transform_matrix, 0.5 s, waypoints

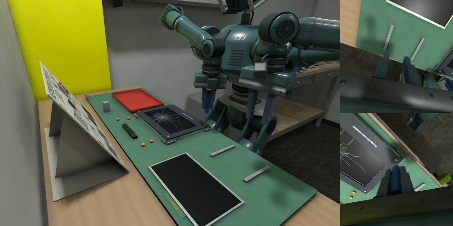R 338 133 114, 0 0 -100, -84 55 0, 17. L 398 379 181, 0 0 -100, 15 -99 0, 30. Base. Camera 834 639 392, -49 -77 -41, -84 53 2
right matrix: -0.546 -0.838 0.004 0.338 -0.838 0.546 -0.002 0.133 -0.001 -0.004 -1.000 0.114; gripper: 0.017
left matrix: 0.989 0.146 -0.002 0.398 0.146 -0.989 0.000 0.379 -0.002 -0.001 -1.000 0.181; gripper: 0.030
base: 0.000 0.000 0.000

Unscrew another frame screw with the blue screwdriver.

right matrix: -0.998 0.058 0.000 0.338 0.058 0.998 -0.003 0.133 0.000 -0.003 -1.000 0.114; gripper: 0.000
left matrix: 0.989 0.146 -0.003 0.398 0.146 -0.989 0.000 0.379 -0.003 -0.001 -1.000 0.180
